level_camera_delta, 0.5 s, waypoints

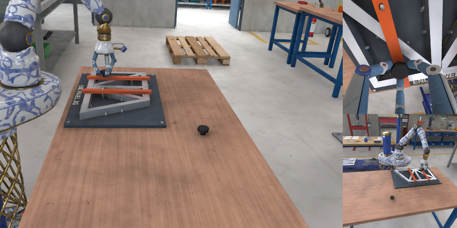R -276 528 1573, 0 100 0, -62 0 -78, 38, tips 0 -26 146, 24 13 146, -23 14 146. Base. Camera 604, 2 42 91, 100 -6 0

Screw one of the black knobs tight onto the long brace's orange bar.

R501500499500477500515t500492500i508505500m492504500 B500500500
